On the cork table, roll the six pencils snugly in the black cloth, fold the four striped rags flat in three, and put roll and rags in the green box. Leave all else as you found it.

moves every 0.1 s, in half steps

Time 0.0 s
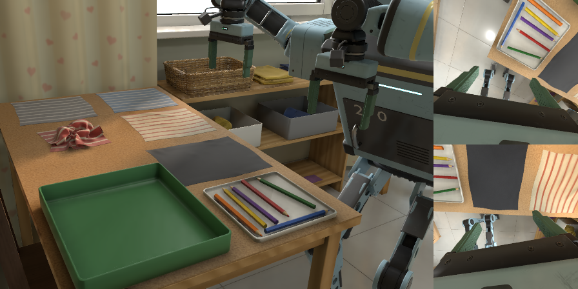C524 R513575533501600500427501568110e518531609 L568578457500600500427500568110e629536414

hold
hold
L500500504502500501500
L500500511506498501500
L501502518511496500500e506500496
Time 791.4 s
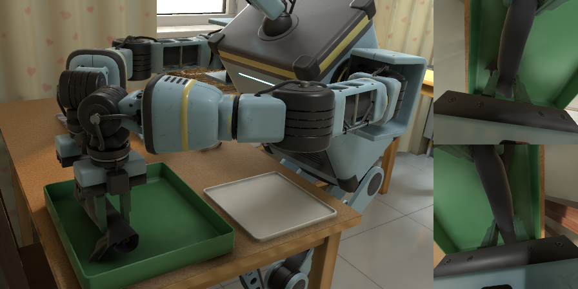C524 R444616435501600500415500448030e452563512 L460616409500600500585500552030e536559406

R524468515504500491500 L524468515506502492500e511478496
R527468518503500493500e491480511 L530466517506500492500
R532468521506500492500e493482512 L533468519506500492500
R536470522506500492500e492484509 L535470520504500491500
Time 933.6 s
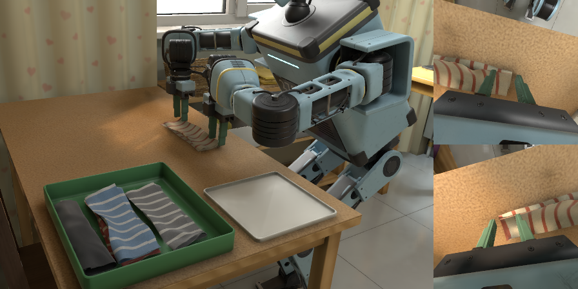C524 R478627580503600495551495414041e475578660 L507626535497600505551505414042e535580461

R499512497 L500514500
R501508498 L500508500
R500504500
hold
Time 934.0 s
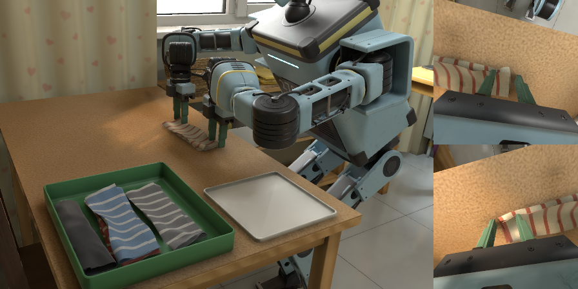C524 R478629579502600495551494414041e475579660 L507627535497600505551506414042e536581461

hold
hold
R500502500 L501504498
R500506500 L501506498
R500508500 L502506501
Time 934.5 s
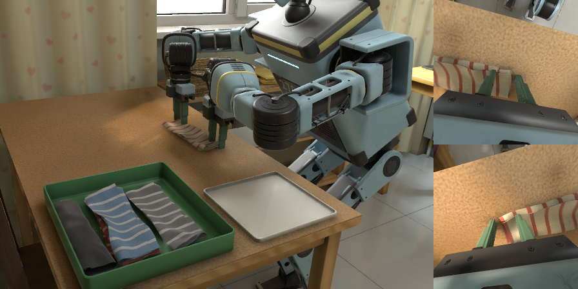C524 R478630579502600495551494414041e475579660 L507628535497600505551506414042e536582461

R500506500
R500506500 L500504500
L500506500
L500506500
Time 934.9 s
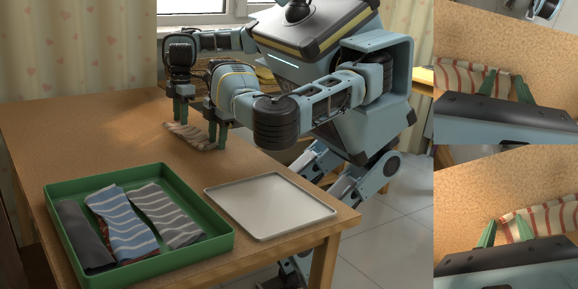C524 R478630579502600495551495414041e475579660 L507629535497600505551506414042e536582461

L500504500
R500504500 L500506500
hold
L500506500
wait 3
R501504498501500498496 L499506502501500498496
R502504496 L498506504
R504504495500500500492 L498506505502500501493
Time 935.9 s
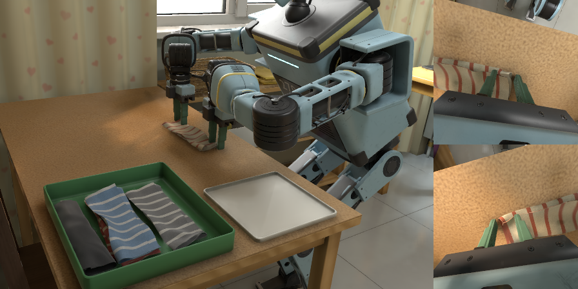C524 R478630579503600496551495414038e475579659 L507629535497600505551506414038e536582461

R504504495 L498506504
R503504497498500499495 L498504504500500500495
R502504495 L496506505
R502504496501498498496 L496506505500500500496
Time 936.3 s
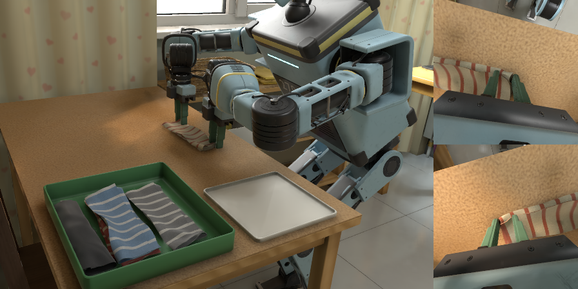C524 R479630578503600494551494414029e475579659 L506629536496600506551507414029e535583462

R504506495 L496504505
R503504497500500500495 L496504505503500499495
R504504495 L498506505
R503506497500500500495 L498506504502500501495
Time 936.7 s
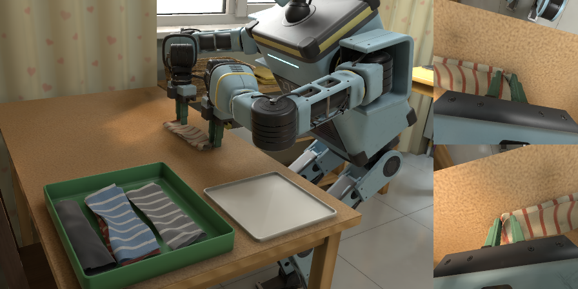C524 R480630577503600494552494415020e475580658 L506629537496600507551508415021e535583462

R503504497 L498504505
R504506495501500498493 L496506505500500500493
R506506492 L494506508
R505506493501500498496 L494506508500500500496
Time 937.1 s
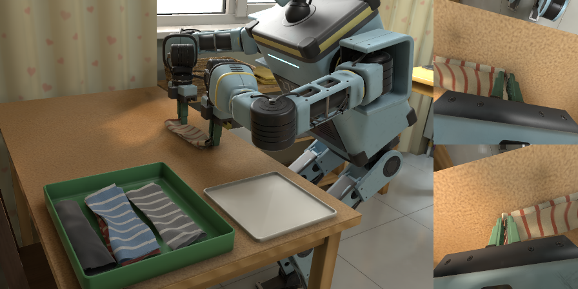C524 R481630576503600494552493415009e474580657 L505629538495600507551509415010e535583463

R502506495 L495504507
R500504500500500500497 L499506502499500497497
R500504500
hold
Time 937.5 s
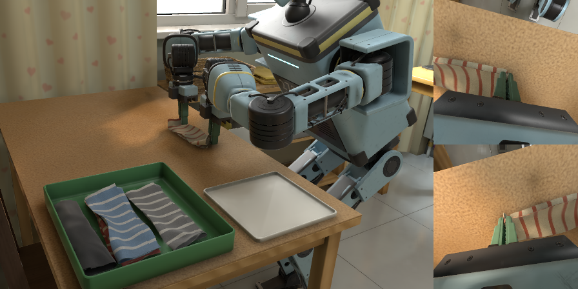C524 R481630576503600494552493415003e474580656 L504629539496600507551509415004e534583464

hold
R500502500
L500502500
R500498500 L500500500
R500494500 L500496500
R498490499 L501490498
R496484498 L499484497
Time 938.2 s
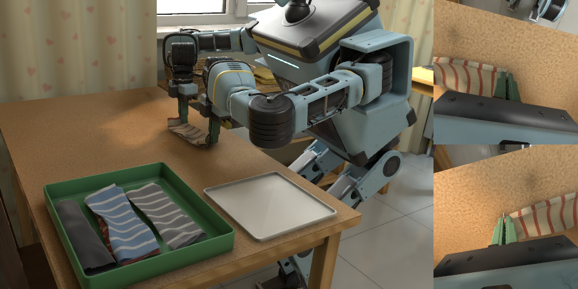C524 R481628576503600494552493415003e474579656 L504627539496600507551508415004e534582464

R497480497 L496480498
R495476496 L495476498
R495474498 L495476498
R495476498 L495476496
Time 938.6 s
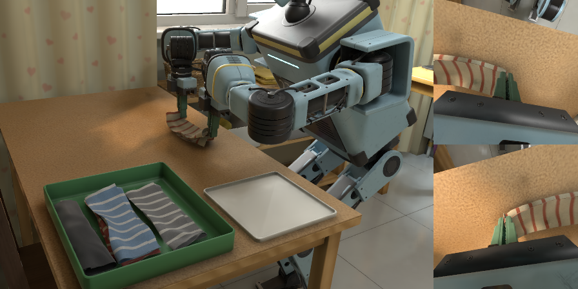C524 R480623575503600494552493415003e473577655 L503622538496600507551508415004e533580464

R497484497 L495482496
R497488497 L496488498
hold
hold
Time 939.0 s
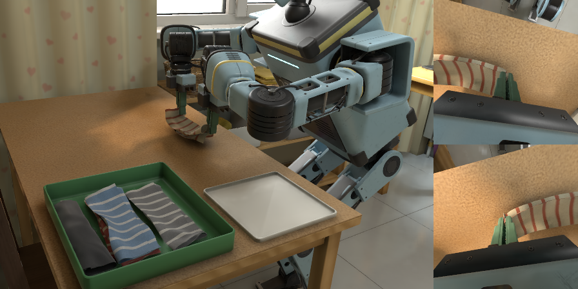C524 R479621574503600494552493415003e473576654 L503620538496600507551508415004e533578464

L500500500
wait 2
R496474479 L497476477
R493450456 L493450456
R493442447 L490442448
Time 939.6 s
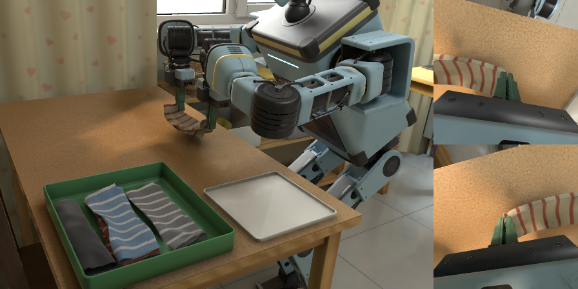C524 R478614568503600494552493415003e471574649 L502613532496600507551509415004e535575460

R492448453 L490448452
R492452459 L492452457
R494456463 L493456460
R496460463 L494462465e519460476
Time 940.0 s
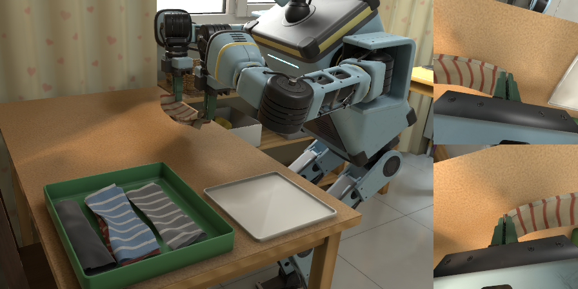C524 R477604560503600494552494415003e468569638 L500603523496600507551509415004e539570455

R495464467e496474465 L494466469e518452479
R495470472e497474472 L497468472e515466485
R495474476e499470478 L497472477e511482490
R497478481e500470485 L495478481e511486490
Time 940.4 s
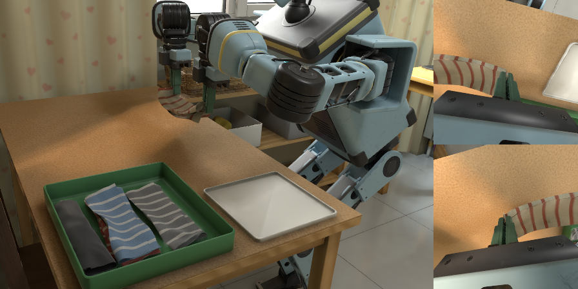C524 R476598554503600495552494415003e467563632 L500597518496600507551509415004e542562451

R497482486e500474489 L496484485e507490494
R498488490e501484494 L500490491
R499494493 L501494494
hold
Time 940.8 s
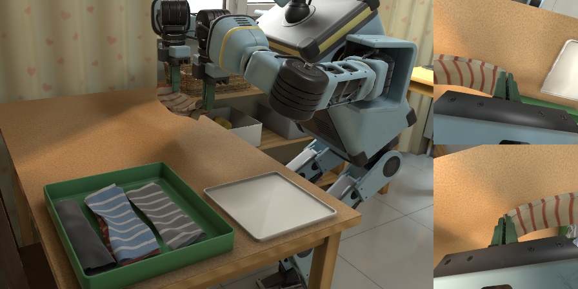C524 R475595552503600494552494415003e468559630 L499594515496600507551508415004e543561450

R500500500
hold
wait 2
B503502503
B512507511
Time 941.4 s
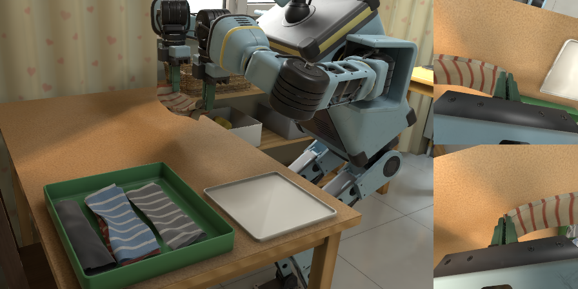C524 R475595550503600494552493415003e467559629 L499594514495600507552508415004e543561450

B525515521
B536522532
B545528539
B550531544
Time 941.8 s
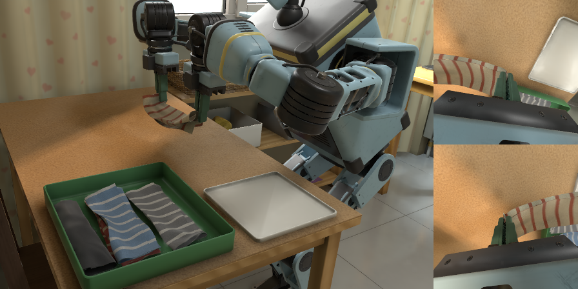C524 R467595522504600495560494420003e454559604 L495594488495600507560508420004e545561432

B550532545
B547530542
B540525536
B531519529
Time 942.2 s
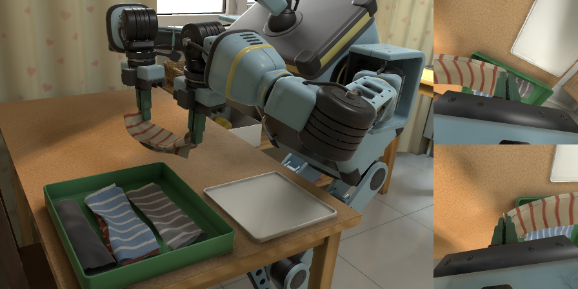C524 R462595488504600496569494428003e438559566 L494595457494600507569509428004e551561407

B520512518
B508505507
hold
hold
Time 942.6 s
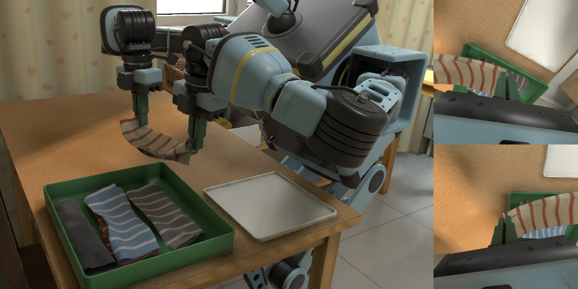C524 R462595482504600495571494430003e435559555 L494594453494600506571509430004e553561400

hold
hold
hold
hold
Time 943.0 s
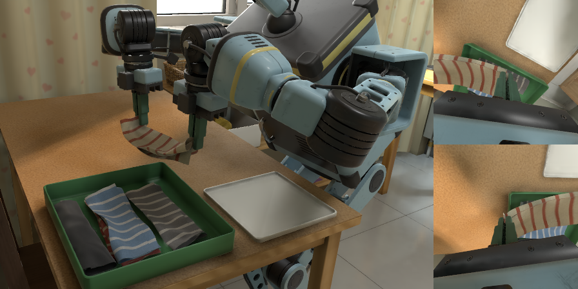C524 R462595482504600495571494430003e435559556 L494594452494600506571508430004e553561401

R502500496 L500500496500502500500
R503500477500506500500 L496500470500508500500
R505500459500514500500 L492500444500512500500
R509502449500516500500 L490502432500514500500
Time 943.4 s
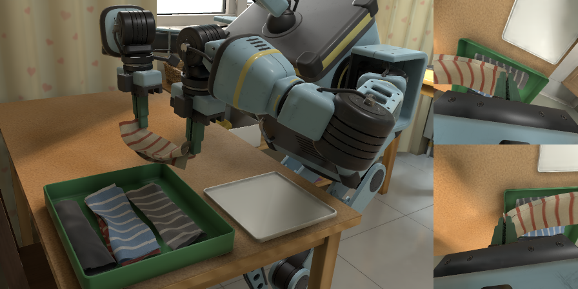C524 R463595476504600495566494425003e436559552 L493594444494600506566508425004e555562399

R509502449500516500500 L491504435500516500500
R508502456500514500500 L491502440500516500500
R508502458498514499500 L492502444500514500500
R507504459498514499500 L490504448500512500500
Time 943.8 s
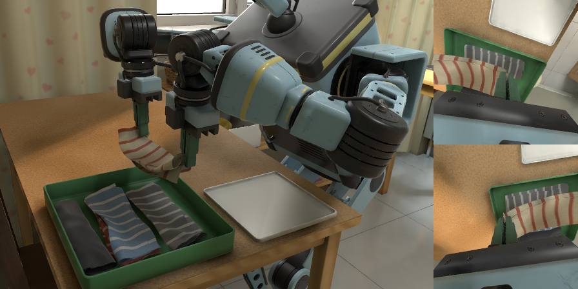C524 R465595467504600495559494419003e440559542 L491595433495600507558509419004e560563397

R505504463500512500500 L490504454500512500500
R505504467500510500500 L492504459500510500500
R504506471499508502500 L494506465500508500500
R501506477499508502500 L493506471499506502500
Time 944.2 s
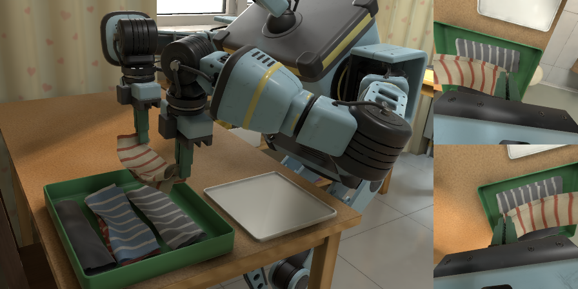C524 R466597460503600495552494415003e443559536 L489596424496600508552509415004e561564397

R500506480500506500500 L493506475499506502500
R497506486 L493506482
R496510489500502500500 L492508488500502500500
R494514493e500500500 L493514495e497498501
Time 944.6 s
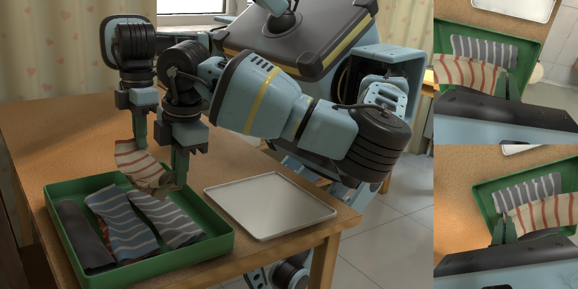C524 R465599457503600495549494413003e444559533 L488598419496600508549509413004e561565396

R495520496 L495520498
R495526498 L495526496
R495530498 L495530496
R496526498 L496526498
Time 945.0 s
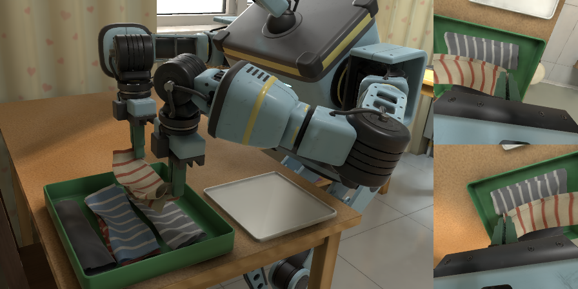C524 R464604456503600495549494413003e444561533 L487604419496600508549509413004e561566396

R498518499 L498520499
R500510500 L500510500
hold
L500500500
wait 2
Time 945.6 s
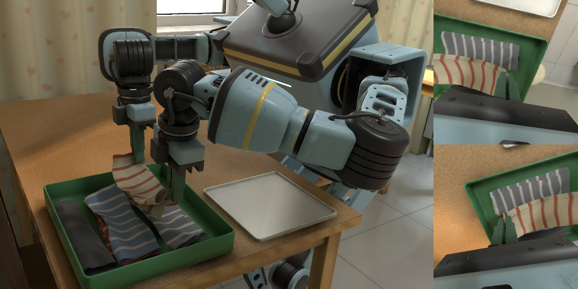C524 R464606456503600495549494413003e444563533 L486605419496600507549509413004e561568396

R507512505 L507512503
R514526508 L516526509
R518530510 L517530512
R516526509 L515528511
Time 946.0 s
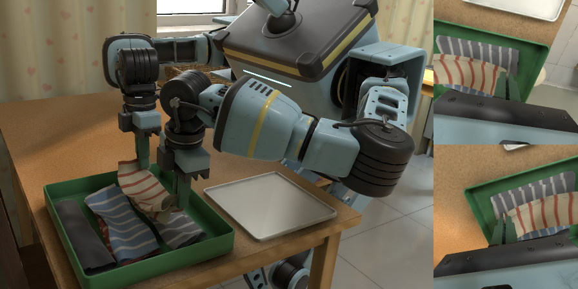C524 R466610457502600495549494413003e443565534 L489610420495600507549509413004e564570396

R514524508 L514524508
R514524508 L514524508
R512522507 L512522507
R510520507 L510520507
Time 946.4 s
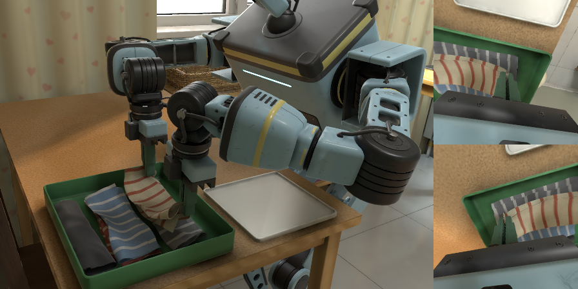C524 R469616459503600495549494413003e443568535 L492616422496600507549509413004e566573395

R511520505 L509520504
R509520504e498504504 L511520505
R508520506 L510520507
R508520506 L508520506
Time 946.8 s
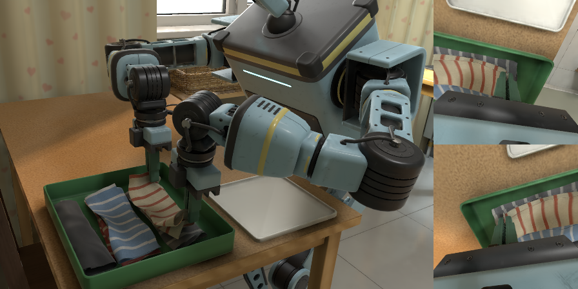C524 R471620460503600494549494413003e442570536 L494620423496600508549509413004e568575394

R508522506 L508520506
R508520506 L509520504
R507516503 L507516503e507502499
R505512502 L505512502e503498499
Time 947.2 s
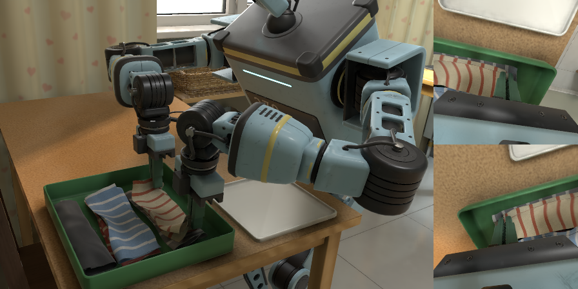C524 R473624461503600495549494413003e442572536 L496624424496600507549509413004e570577394

L502506501
hold
hold
hold
R497498503500502500511 L503498497500502500512
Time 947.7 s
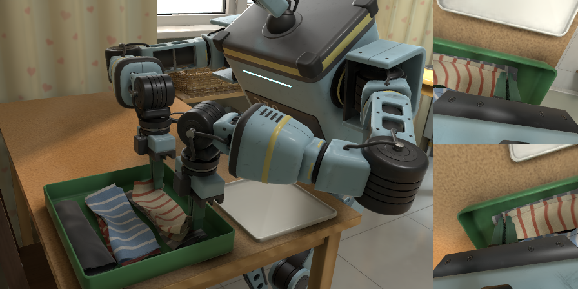C524 R473625462503600495549494413003e442573536 L496624424496600507549509413004e570577394

R494494508500502500520 L506496492500502500521
R493494510 L507496490
R493496510500500500511 L505496489500500500511
R494498508 L504498491
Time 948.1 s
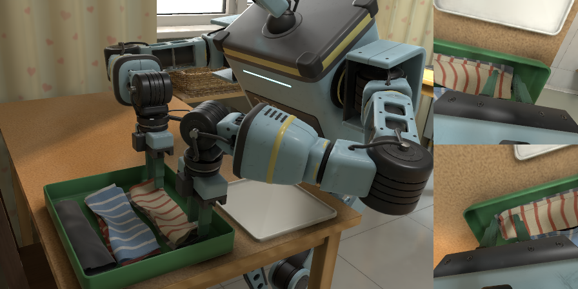C524 R472624463503600494549494413033e441572538 L497623422496600507548509413034e572577394

R494498508500500500512 L506498492500500500513
R495498511 L507498490
R494498513 L507498488
hold
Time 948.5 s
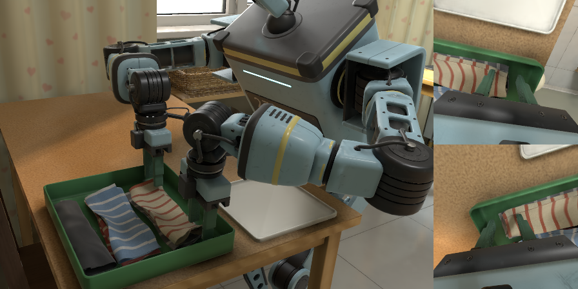C524 R471623466503600494548494413045e440572541 L499623420495600507548509413047e574576393

R497498503 L502498496
R500492500 L500492500
R500486500 L500484500
R500478500 L500476500
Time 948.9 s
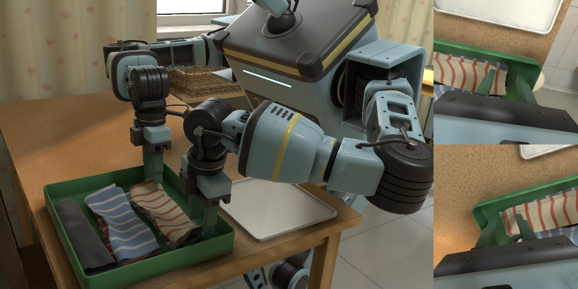C524 R470621466503600494549494413045e440572541 L499621420496600507548509413047e574576393

R500470500 L500470500
R500464500 L500464500
R500462500 L500462500
R500462500e500474500 L498462499
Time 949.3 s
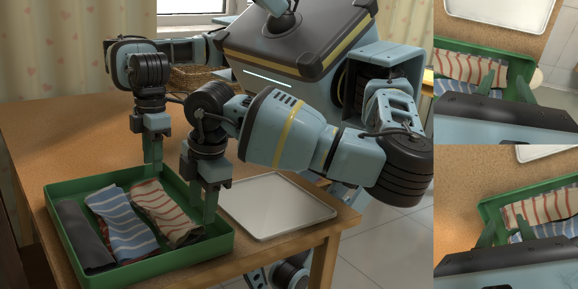C524 R470614466503600494549494413045e440568541 L499614420495600507548509413047e573573393

R500466500 L500466500
R500474500 L500474500
R500484500 L500484500
R500492500 L500492500
